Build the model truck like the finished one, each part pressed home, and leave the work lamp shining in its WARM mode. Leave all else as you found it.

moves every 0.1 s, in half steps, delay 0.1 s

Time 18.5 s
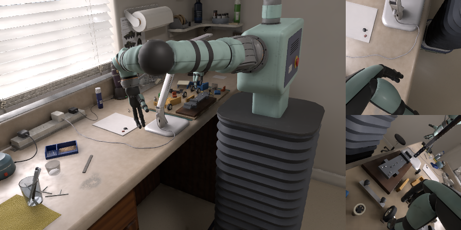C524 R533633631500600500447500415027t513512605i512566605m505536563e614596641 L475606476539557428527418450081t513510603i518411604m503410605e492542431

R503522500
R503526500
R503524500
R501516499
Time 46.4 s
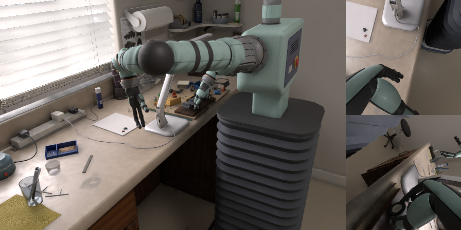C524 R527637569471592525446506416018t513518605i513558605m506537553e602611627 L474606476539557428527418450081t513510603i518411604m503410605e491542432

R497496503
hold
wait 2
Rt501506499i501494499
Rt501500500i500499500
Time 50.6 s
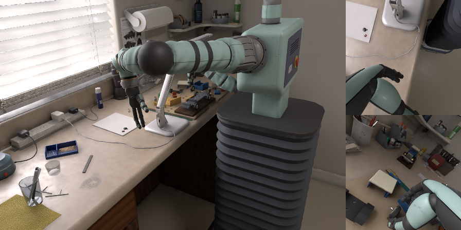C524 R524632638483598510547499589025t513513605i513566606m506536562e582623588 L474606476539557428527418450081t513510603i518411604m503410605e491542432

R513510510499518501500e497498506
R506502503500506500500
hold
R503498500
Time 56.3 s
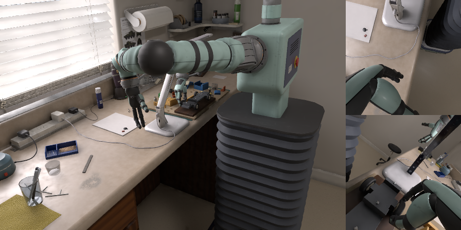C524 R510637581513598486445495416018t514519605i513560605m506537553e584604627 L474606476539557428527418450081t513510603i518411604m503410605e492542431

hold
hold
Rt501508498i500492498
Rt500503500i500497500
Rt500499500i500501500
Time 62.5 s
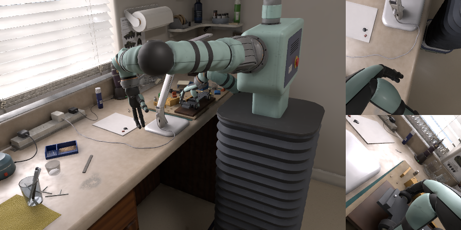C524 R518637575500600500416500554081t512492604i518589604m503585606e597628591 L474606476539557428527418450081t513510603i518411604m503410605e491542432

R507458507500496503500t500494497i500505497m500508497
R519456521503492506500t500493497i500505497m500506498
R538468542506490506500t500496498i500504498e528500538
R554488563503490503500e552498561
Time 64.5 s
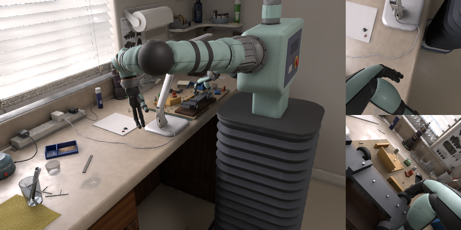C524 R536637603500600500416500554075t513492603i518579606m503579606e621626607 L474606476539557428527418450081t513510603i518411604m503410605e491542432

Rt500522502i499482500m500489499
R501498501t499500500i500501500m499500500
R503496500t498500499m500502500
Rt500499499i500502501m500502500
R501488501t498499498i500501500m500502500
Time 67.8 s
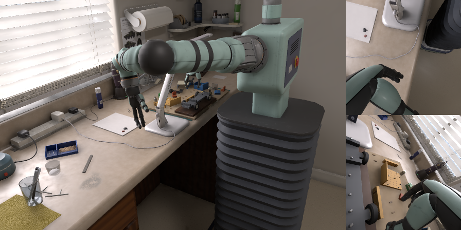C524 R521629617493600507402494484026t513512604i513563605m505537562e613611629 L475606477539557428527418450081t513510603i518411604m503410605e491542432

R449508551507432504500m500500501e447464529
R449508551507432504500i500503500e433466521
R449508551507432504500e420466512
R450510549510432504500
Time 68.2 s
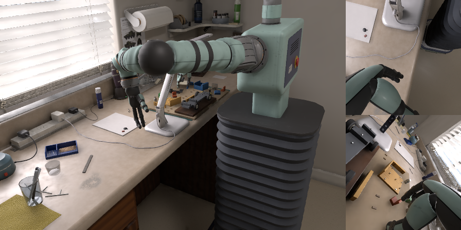C524 R509632629487599506423494436033t513508605i513570606m505537563e598603634 L474606476539557428527418450081t513510603i518411604m503410605e492542432

R453510546510434504500
R456512543510438501500
R467514532510450501500
R482516519507468501500
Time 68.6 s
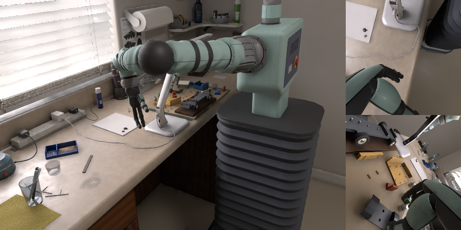C524 R497635638482598504463497407033t513508604i513570606m505537563e577592632 L474606477539557428527418450081t513510603i518411604m503410605e492542431

R495512509504484501500
R503504503503496500500
hold
R504498501
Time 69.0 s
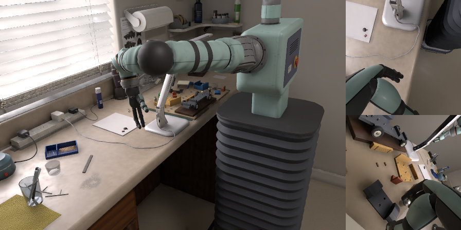C524 R496637640481598504473499404033t513508604i513570606m505537563e573590631 L474606476539557428527418450081t513510603i518411604m503410605e492542431

hold
R501508499
R501526499503500500500
R504528499
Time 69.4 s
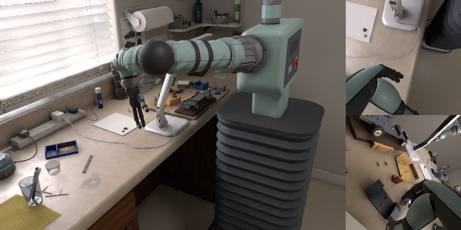C524 R496639640481598505473500404033t513508604i513570606m505537563e572591630 L474606476539557428527418450081t513510603i518411604m503410605e492542431

R504514499t500501500i500501500
R503504500t500506500i500495500
R503500500i500490500
hold
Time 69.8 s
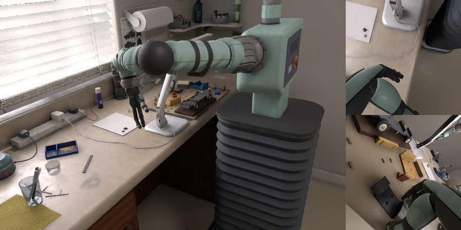C524 R496643640481598506473501404032t513509605i513570606m505537563e572591629 L475606476539557428527418450081t513510603i518411604m503410605e492542431

Rt500504500i500496500
Rt499504500i500494499
hold
Rt499500500i501497500
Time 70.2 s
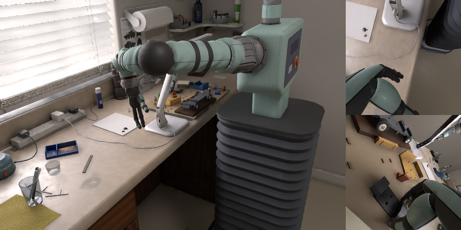C524 R496643640481598506473500404023t513515605i512565606m505537563e572591629 L474606476539557428527418450081t513510603i518411604m503410605e492542431

Rt500505499i501493499m500500499
Rt501511498i502488498m500500497
Rt502513497i502485497
R504490501t501512498m500500497
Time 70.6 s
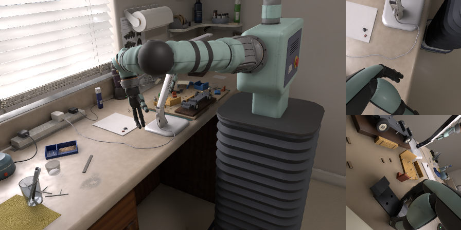C524 R495643640481598506473500404021t513517604i513564605m505537560e572591629 L474606476539557428527418450081t513510603i518411604m503410605e492542431

R507476501499500499500t501512498i502484497m500500497
R521460495493504496500t501511498i501487498
R541446486481510493500t500507499i500492499m500500497
R553446473469516495500t500507499i500493499
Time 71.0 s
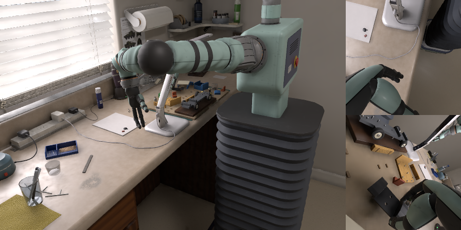C524 R498637639484599502470497405021t513516604i513563605m505537557e574591631 L474606476539557428527418450081t513510603i518411604m503410605e492542431

R560452461460522501500t501508499i501491499m500500498
R564468445468524502500t501510498i501490498m500500498
R568484429483522500500t501511498i501489498m500500498
R568490421500518497500t501513498i502487498m500501498
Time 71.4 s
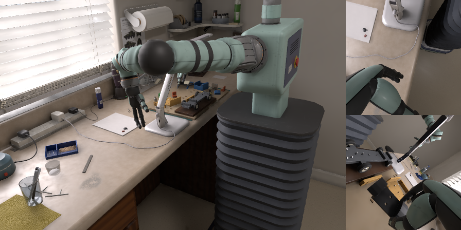C524 R513628626482597483454477415021t513516604i512563605m505537554e598602635 L475606477539557428527418450081t513510603i518411604m503410605e492542431

R569490419511514491500t501514497i502486497
R566492422518510487500
R561492431521506484500e538496506
R547496448517504486500
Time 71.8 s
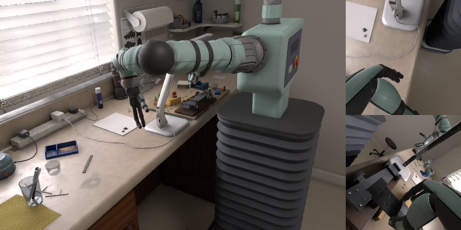C524 R526627612488599496445490417022t513516604i513562605m505538553e610604636 L475606476539557428527418450081t513510603i518411604m503410605e492542431

R530502468510502490500
R517504486504500493500
R508500494t501512498i501489498
Rt500507499i500493499
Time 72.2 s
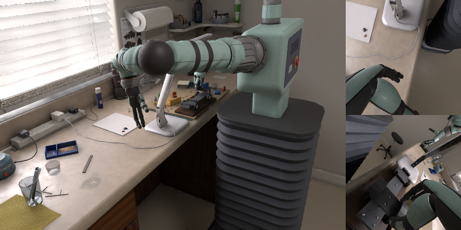C524 R532628606495600504444500417022t513516604i513562605m505538553e614603637 L474606476539557428527418450081t513510603i518411604m503410605e491542432

Rt500506499i500494499
Rm500500501
hold
hold
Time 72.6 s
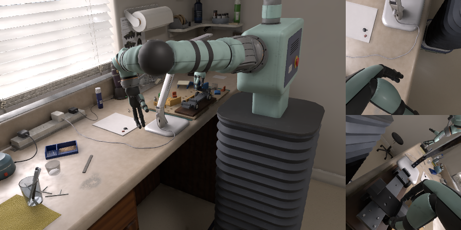C524 R532627606495600503444500417022t513516604i512563605m505538554e614603637 L475606476539557428527418450081t513510603i518411604m503410605e492542432

R500498500
hold
R501498499
hold
hold
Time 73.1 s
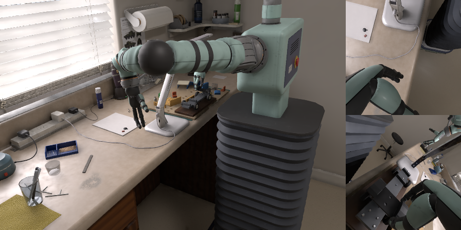C524 R531628606495600503444500417022t513516604i512563605m505538554e613603637 L474606476539557428527418450081t513510603i518411604m503410605e492542432

R503504500499500496500
R500512500494500492500
R500512500
R501512501
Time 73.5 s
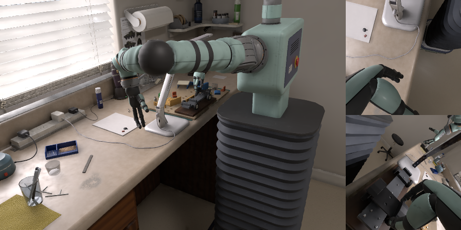C524 R531630606499600500444500417022t513516604i512563605m505538554e612603636 L474606476539557428527418450081t513510603i518411604m503410605e492542432

R503508500
R503504500
R503502500
hold
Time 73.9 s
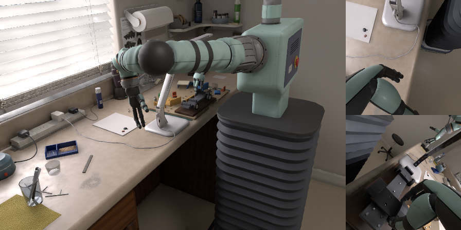C524 R531632606499600501444500417022t513516604i512563605m505538554e613604636 L475606476539557428527418450081t513510603i518411604m503410605e492542432

R501500501
R500500500
R500498497
R501498496
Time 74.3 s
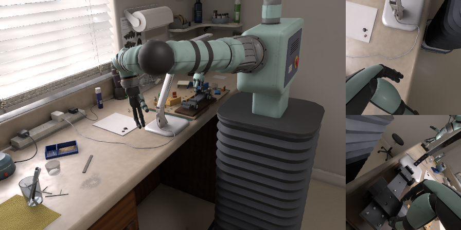C524 R531632606499600501444500417022t513516604i512563605m505538554e613604636 L474606476539557428527418450081t513510603i518411604m503410605e492542432

hold
R503500500
R504502501
R503502500
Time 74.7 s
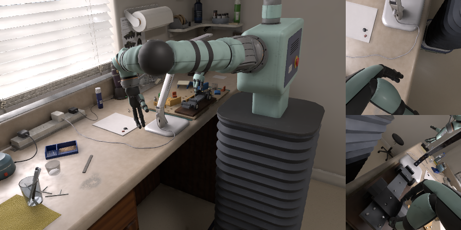C524 R531633606499600501444500417023t513516604i512563605m505538554e613604635 L475606476539557428527418450081t513510603i518411604m503410605e492542432

R503502500
R503502500
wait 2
Rt501505499i501495499
Rt500502500i500498500
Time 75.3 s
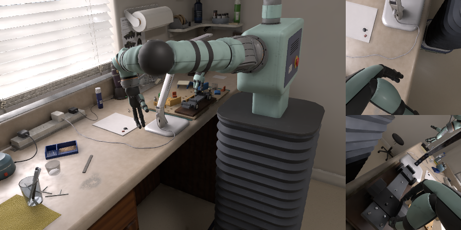C524 R531634606499600501444500417025t513514604i512564605m505538554e613605635 L474606476539557428527418450081t513510603i518411604m503410605e492542432

Rt500499500i500501500
Rt500499500i500501500
Rt500498500i500502500
Rt500497500i500502500
Ri500503500
Ri500502500m500499503
R500494500m500499505
R500482503499504501500m500499506
R497470509497512503500t500503500i500497500m500500506
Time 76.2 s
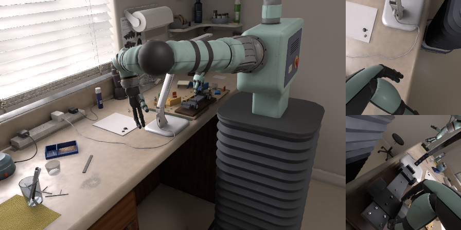C524 R531633606499600501444500417028t513512604i512567605m505537557e613605635 L475606476539557428527418450081t513510603i518411604m503410605e492542432

R478474526495528509500t500505500i500495500e503506494
R453484543493548513500t500501500i501499500e498522482
R430494550495564511500t500506499i501495499m500500499e481526476
R413498547497572509500t500501500i500498500m500500501e461526474
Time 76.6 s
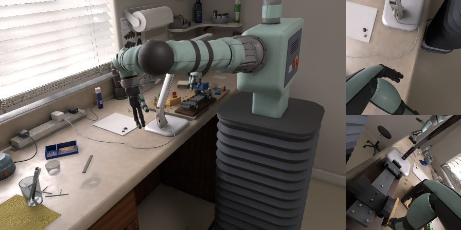C524 R525629611493600498428493431024t513515604i512564605m505537562e613606634 L475606476539557428527418450081t513510603i518411604m503410605e492542432

R405500536500574503500t500503500i500496500m500500499e437522470
R401502525503576497500t501507499i501492499m500500498
R403506515501576493500t500502500i500498500m500500501
R407508510498576493500t500498500i500502500m500500501
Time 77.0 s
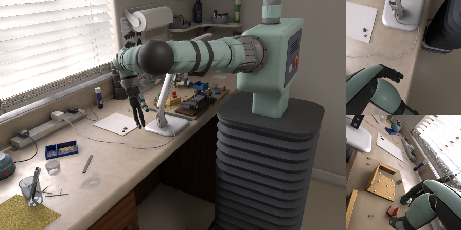C524 R505630620492600501402492480017t513518604i513559605m505537561e600610628 L474606477539557428527418450081t513510603i518411604m503410605e491542432

R417508509498574493500
R429510507497568494500
R451514505500550497500
R473516502501530499500
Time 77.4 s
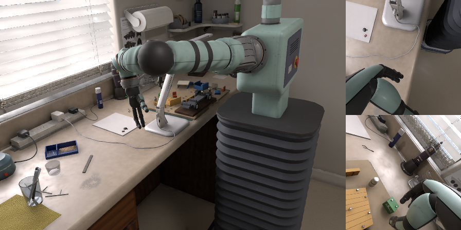C524 R484633622500600500407500538020t513517604i513561605m505537562e577608616 L474606476539557428527418450081t513510603i518411604m503410605e492542431

R490510502500516500500
hold
hold
hold
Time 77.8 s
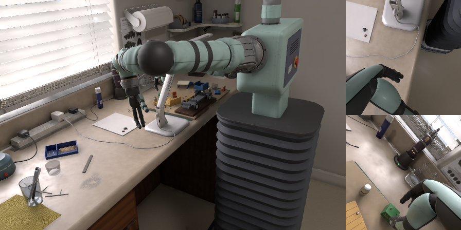C524 R482635622500600500412500547020t513517604i513561605m505537562e575608615 L474606476539557428527418450081t513510603i518411604m503410605e492542431

R503514500
R503526500501502501500
R504522501
R503510500
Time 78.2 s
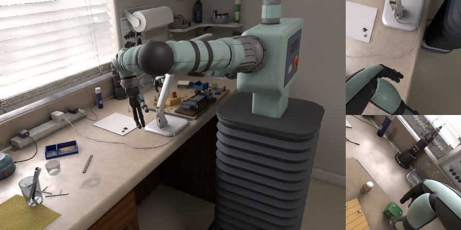C524 R482639622500600501412499548020t513517604i513561605m505537562e576610614 L474606476539557428527418450081t513510603i518411604m503410605e492542431

R503502500
hold
Rt500502500i500499500
Rt500508500i500493500
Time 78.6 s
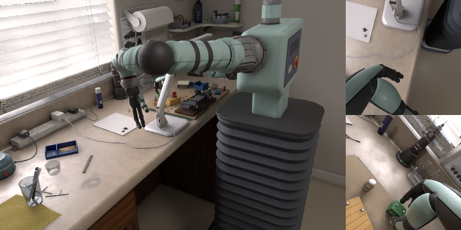C524 R482640622500600501412499548020t513517604i513561605m505537562e576610614 L474606476539557428527418450081t513510603i518411604m503410605e492542431

Rt500501500i500498500
Rt500505499i500495499m500500499
Rt500502500i500498500m500500501
Ri500497501m500500501
Rt500502501
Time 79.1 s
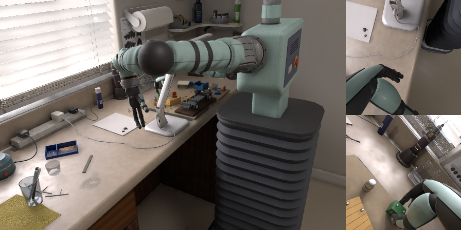C524 R482640622500600501412499548012t513522604i513556605m505536562e576610614 L474606476539557428527418450081t513510603i518411604m503410605e492542431

Rt500503500i500496500
Rt499500500i500498499
Rt500505499i500493498m500500499
Rt501511497i502488496m500500497
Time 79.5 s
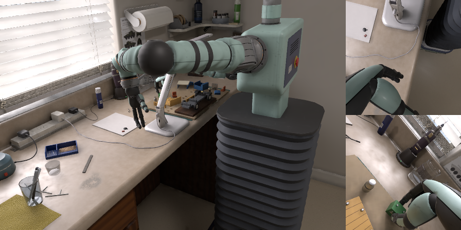C524 R482640622500600501412499548011t513523604i513555606m505536563e576610614 L474606476539557428527418450081t513510603i518411604m503410605e492542431

Rt502515496i502486496
R504494501m500500497
R508482497500502503500i502486496m500500497
R515470490502502507500
